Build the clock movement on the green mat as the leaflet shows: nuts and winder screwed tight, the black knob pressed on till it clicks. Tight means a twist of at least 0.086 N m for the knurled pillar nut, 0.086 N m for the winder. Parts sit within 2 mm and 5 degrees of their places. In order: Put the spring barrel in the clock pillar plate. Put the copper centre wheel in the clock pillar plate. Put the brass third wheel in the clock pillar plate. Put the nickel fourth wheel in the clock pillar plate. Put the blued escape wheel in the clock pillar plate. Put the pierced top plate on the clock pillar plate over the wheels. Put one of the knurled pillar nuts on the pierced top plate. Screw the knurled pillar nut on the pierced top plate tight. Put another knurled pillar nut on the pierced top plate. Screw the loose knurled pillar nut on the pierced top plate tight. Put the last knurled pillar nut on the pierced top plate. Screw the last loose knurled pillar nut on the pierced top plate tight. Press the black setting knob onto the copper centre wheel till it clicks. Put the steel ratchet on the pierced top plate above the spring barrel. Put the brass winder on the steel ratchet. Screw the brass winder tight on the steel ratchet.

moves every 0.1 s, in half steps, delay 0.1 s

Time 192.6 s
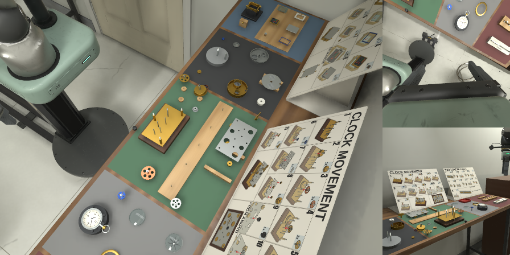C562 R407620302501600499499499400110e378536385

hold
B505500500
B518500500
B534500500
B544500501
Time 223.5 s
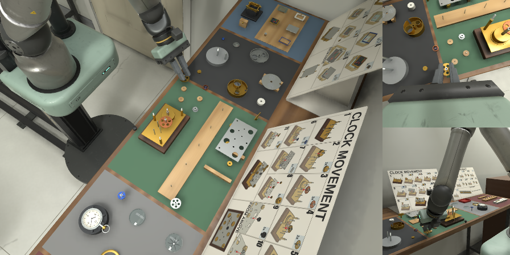C562 R495677390543580458430500428005e444552377

hold
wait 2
R500486500
R501468498
R496448491500502500500
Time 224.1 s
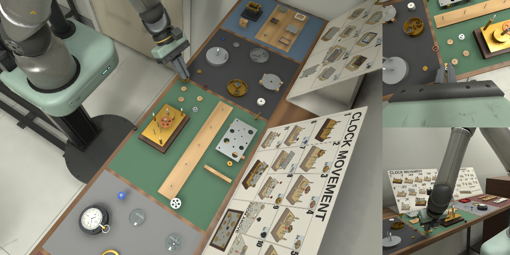C562 R495676390543580458430500428005e443551377

R491440479500508500500
R479448449500518500500
R468460419500528500500
R462466405500534500500
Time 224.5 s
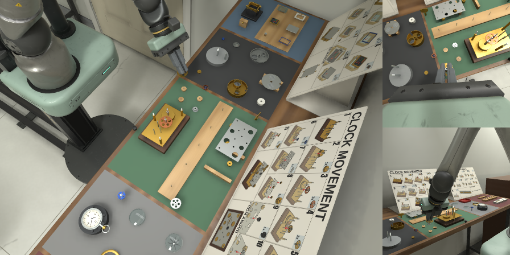C562 R493664385540580456426500433005e428543379

R460470404500536500500
R460470404500536500500
R460470404499534502500
R459470406499534502500
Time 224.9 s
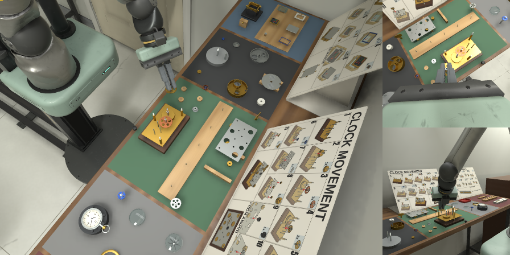C562 R484657363527580447411501455005e415538380

R465476409500532500500
R473502432498524499500
R484528460498514499500
R494536484500506500500
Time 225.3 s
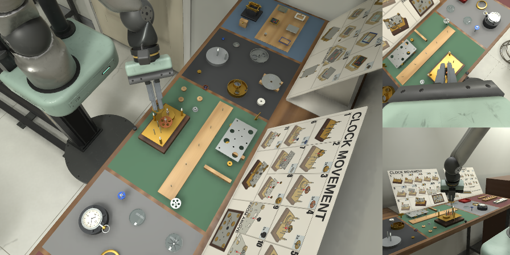C562 R476654344514580442402500478005e412537378

R497530495
R500518500
hold
R499502502
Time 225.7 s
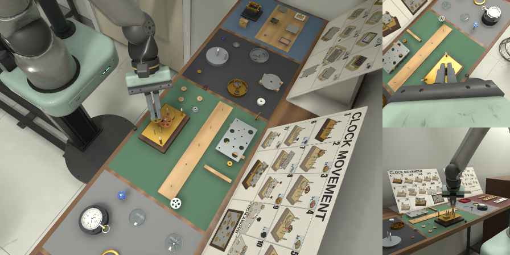C562 R475660342513580442402501479005e416539375

hold
R500500500
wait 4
R500500500498500501500
R500502500497500503500
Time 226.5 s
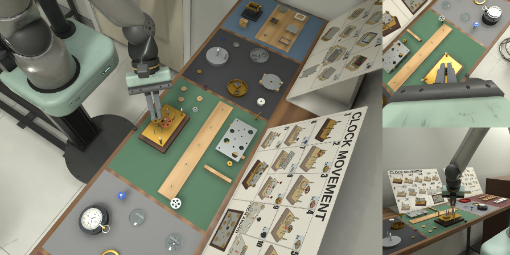C562 R475660342513580442402500479005e416539375

R499504502
R499508502
R500510500e510506486
R501510498e510506486
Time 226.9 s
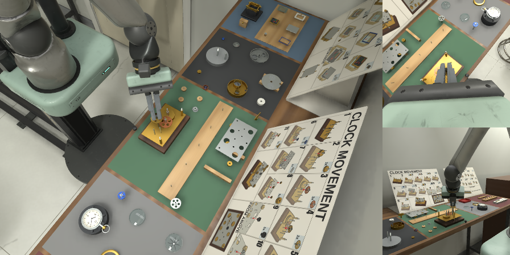C562 R475661343512580441402499479005e417539374

R500510500e509506490
R500510500
R500510500
R500510500
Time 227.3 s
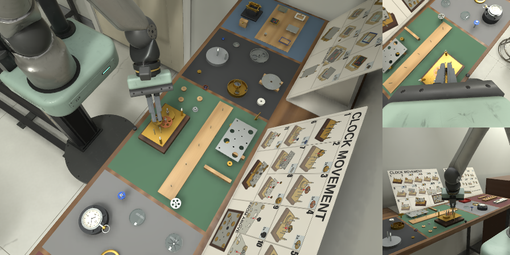C562 R475663342512580441402499479005e419541371

R500510500
R500510500
R500510500
R500512500
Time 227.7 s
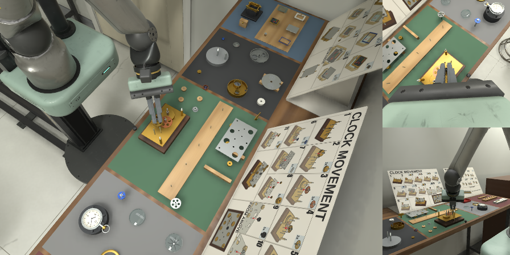C562 R475666343512580441402499479005e422542370

R500512500
R500510500
R500510500
R500510500
